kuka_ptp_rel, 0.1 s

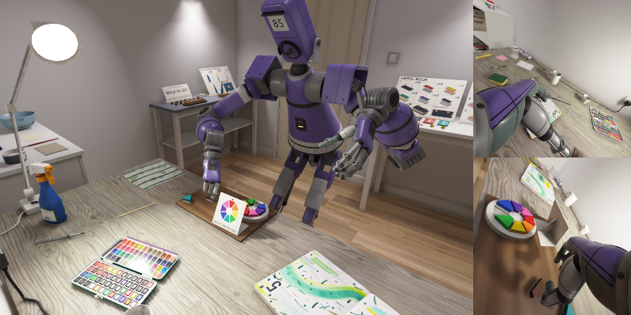R joints 75 40 -64 103 42 -57 6, 538 -86 795, 15 -13 -98, 66 75 0, 25, tips 17 19 106, 17 75 107, 6 43 74, -10 40 66. L joints 35 51 25 131 57 -87 87, 483 324 1057, 47 -62 -62, -69 -70 18, 96, tips 15 12 123, 21 -106 124, 4 -106 125, -13 -107 122. Torso joints 399. Base. Camera 1134 571 1342, -69 -61 -40, -66 75 -1

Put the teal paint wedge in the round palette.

R: PTP_REL {A1 -0.82, A2 0.30, A3 1.00, A4 -0.21, A5 -1.97, A6 -0.46, A7 2.99}
R: GRIP(25.4)
